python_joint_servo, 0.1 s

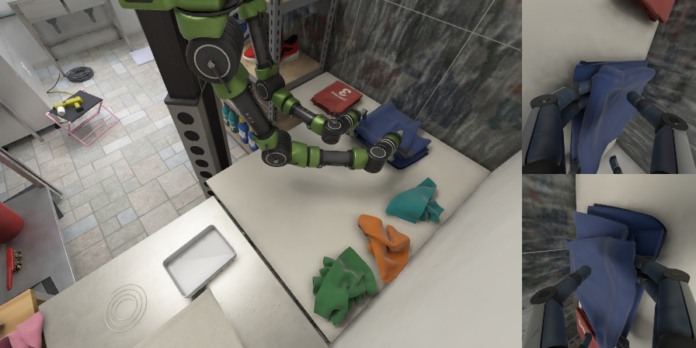R joints -3 18 73 86 -50 83, 714 -35 932, 53 52 -67, -30 -62 -72, 51, tips 0 -34 146, 12 33 146, -12 33 147. L joints -39 12 80 -88 -88 -87, 582 86 925, 53 52 -67, 40 54 74, 47, tips 0 34 145, 12 -29 145, -12 -31 146. Torso joints 669. Base. Camera 266 -769 1710, -9 56 -82, 99 13 -2
right.servo_j([-0.052, 0.311, 1.270, 1.504, -0.875, 1.451])
right.gripper.move(0.051)
right.move_thumb(0.000, -0.034, 0.146)
right.move_index(0.012, 0.033, 0.146)
right.move_middle(-0.012, 0.033, 0.147)
left.servo_j([-0.688, 0.207, 1.390, -1.536, -1.538, -1.515])
left.gripper.move(0.047)
left.move_thumb(0.000, 0.034, 0.145)
left.move_index(0.012, -0.029, 0.145)
left.move_middle(-0.012, -0.031, 0.146)
torso.move(0.669)
base.move(0.000, 0.000, 0.000)

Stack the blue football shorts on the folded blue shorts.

right.servo_j([-0.050, 0.307, 1.278, 1.500, -0.877, 1.458])
right.gripper.move(0.050)
right.move_thumb(0.000, -0.035, 0.146)
right.move_index(0.012, 0.034, 0.146)
left.servo_j([-0.691, 0.207, 1.386, -1.534, -1.541, -1.512])
left.gripper.move(0.057)
left.move_thumb(0.000, 0.035, 0.146)
left.move_index(0.012, -0.042, 0.147)
left.move_middle(-0.012, -0.039, 0.147)
